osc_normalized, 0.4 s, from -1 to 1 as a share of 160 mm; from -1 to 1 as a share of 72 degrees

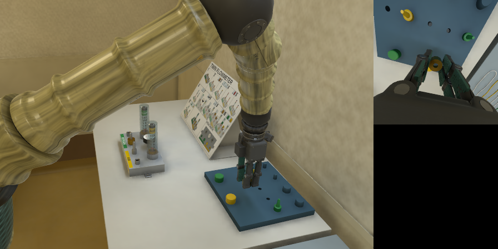R 731 -426 105, 1 0 -100, -54 -84 0, 27. Base. Camera -102 -822 743, 71 54 -45, 62 -78 3

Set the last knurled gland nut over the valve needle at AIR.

[-0.039, 0.385, 0.236, 0.000, 0.001, 0.163, 0.62, 0.000, 0.000, 0.000]
